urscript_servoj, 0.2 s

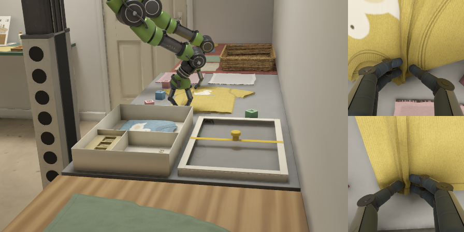R joints -29 31 29 21 -95 28, 454 27 16, 0 0 -100, 100 -7 0, 11, tips 0 -15 143, 12 14 144, -12 14 144. L joints 20 30 32 -15 -99 -21, 483 398 16, 0 0 -100, -100 7 0, 12, tips 0 14 143, 12 -15 145, -12 -15 145. Torso joints 801. Base. Camera 634 -1688 560, -12 94 -32, 99 11 -3
servoj([-0.5011, 0.5431, 0.5099, 0.3585, -1.6612, 0.4948]) # right
rq_move(232) # right
set_thumb([0.000, -0.015, 0.143]) # right
set_index([0.012, 0.014, 0.144]) # right
set_middle([-0.012, 0.014, 0.144]) # right
servoj([0.3493, 0.5202, 0.5544, -0.2686, -1.7233, -0.3751]) # left
rq_move(230) # left
set_thumb([0.000, 0.014, 0.143]) # left
set_index([0.012, -0.015, 0.145]) # left
set_middle([-0.012, -0.015, 0.145]) # left
set_torso([0.801])
set_base([0.000, 0.000, 0.0000])

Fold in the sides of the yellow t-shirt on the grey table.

servoj([-0.5004, 0.5513, 0.4907, 0.3583, -1.6526, 0.4911]) # right
rq_move(201) # right
set_thumb([0.000, -0.023, 0.146]) # right
set_index([0.012, 0.021, 0.147]) # right
set_middle([-0.012, 0.021, 0.147]) # right
servoj([0.3491, 0.5280, 0.5381, -0.2684, -1.7161, -0.3729]) # left
rq_move(199) # left
set_thumb([0.000, 0.023, 0.146]) # left
set_index([0.012, -0.022, 0.147]) # left
set_middle([-0.012, -0.021, 0.146]) # left
